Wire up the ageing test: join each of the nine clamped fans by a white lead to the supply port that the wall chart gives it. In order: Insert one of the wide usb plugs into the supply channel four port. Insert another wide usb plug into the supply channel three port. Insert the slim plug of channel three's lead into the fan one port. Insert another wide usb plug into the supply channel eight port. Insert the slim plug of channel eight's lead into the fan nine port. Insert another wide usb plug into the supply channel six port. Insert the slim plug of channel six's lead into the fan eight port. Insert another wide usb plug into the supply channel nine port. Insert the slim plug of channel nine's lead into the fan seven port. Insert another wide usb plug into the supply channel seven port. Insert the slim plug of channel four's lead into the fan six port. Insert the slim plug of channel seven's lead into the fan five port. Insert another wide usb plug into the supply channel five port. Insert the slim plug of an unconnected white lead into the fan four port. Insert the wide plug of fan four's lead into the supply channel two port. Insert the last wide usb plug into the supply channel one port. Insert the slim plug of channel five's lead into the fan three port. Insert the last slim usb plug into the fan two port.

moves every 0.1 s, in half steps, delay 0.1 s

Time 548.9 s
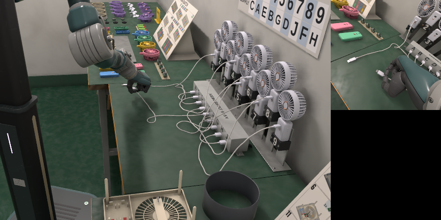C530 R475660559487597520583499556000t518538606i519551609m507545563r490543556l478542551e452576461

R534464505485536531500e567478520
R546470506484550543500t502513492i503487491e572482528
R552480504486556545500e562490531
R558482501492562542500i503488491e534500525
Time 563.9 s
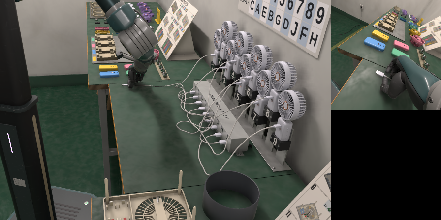C530 R464668588476597497486500599006t517532607i518562608m506544575r490540566l479539559e480581494

R498506498t500503500i500497500
Rt500505500i501495500
Ri501495500
R496506498i501495500
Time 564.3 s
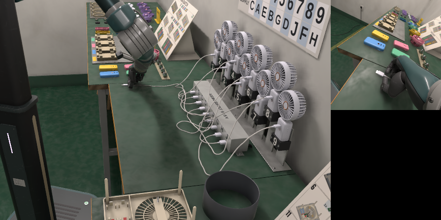C530 R465668588476597497486500599002t518535606i518559608m506544575r490540566l479539559e480581494

Ri500495500
Ri500495500
Rt500502500i501495500
Rt500503500
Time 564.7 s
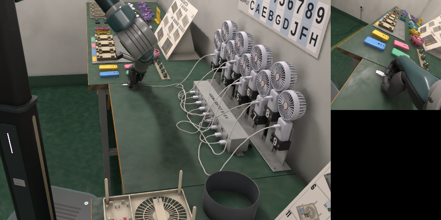C530 R464668588476597497486500599000t518537606i519554608m506543575r490540566l479539559e480581494

Rt500499500i500499500
Rt500503498i500496498m500500499r500500499l500500499
R496504500m500500498
R498496498m500500497r500500498l500500498
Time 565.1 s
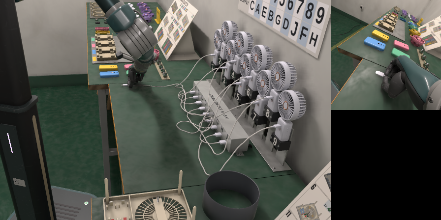C530 R464668588476597497486500599000t518537605i519552607m507544574r490540565l479539559e480581494

R498488498t500504499
R498480500t500505498i501496498m500500498r500500498
R496476500m500500498l500500499
R496474500r499501498l500500499
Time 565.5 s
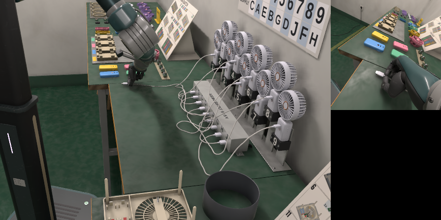C530 R464666587476597497486500599000t518537606i519552608m507544571r491540563l479539557e481580494

R498474502m500500498l500501498
R498484502t501506498i501495497r500501498
R498494500t501506497i501494497m500500498
hold
